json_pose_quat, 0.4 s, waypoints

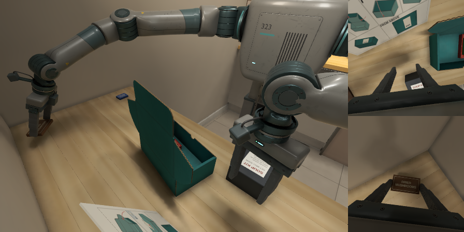R 787 -633 956, 30 -28 -91, -68 -74 1, 97. L 558 114 1028, -1 1 -100, -25 -97 0, 70. Base. Camera 871 137 1405, -63 -52 -57, -65 76 2
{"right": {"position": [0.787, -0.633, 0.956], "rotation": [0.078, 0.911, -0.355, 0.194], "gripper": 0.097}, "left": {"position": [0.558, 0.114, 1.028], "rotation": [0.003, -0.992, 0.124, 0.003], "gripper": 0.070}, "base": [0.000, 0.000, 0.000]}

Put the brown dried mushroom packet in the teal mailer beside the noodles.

{"right": {"position": [0.782, -0.630, 0.985], "rotation": [0.076, 0.913, -0.353, 0.192], "gripper": 0.088}}
